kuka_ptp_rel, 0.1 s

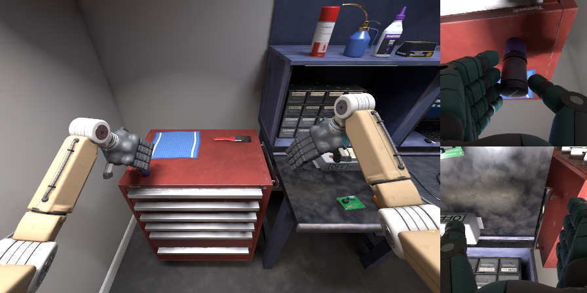R joints 41 34 80 33 -107 -84, 649 -388 122, 25 0 -97, 0 100 -1, 156, tips 0 -96 181, 43 93 184, 14 93 184, -14 93 184, -43 93 184. L joints 30 32 92 35 -89 -85, 667 348 99, 51 -9 -86, 12 99 -4, 44, tips 0 37 180, 43 -32 184, 14 -32 184, -14 -32 184, -43 -32 184. Torso joints 651. Camera 109 0 594, 79 0 -61, 0 -100 0

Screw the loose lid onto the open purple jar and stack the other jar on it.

L: GRIP(64.7)
L: SET_thumb({thumb_x 0.0, thumb_y 2.7, thumb_z 0.0})
L: SET_index({index_x 0.0, index_y -3.2, index_z -0.5})
L: SET_middle({middle_x 0.0, middle_y -3.2, middle_z -0.5})
L: SET_ring({ring_x 0.0, ring_y -3.2, ring_z -0.5})
L: SET_little({little_x 0.0, little_y -3.2, little_z -0.5})
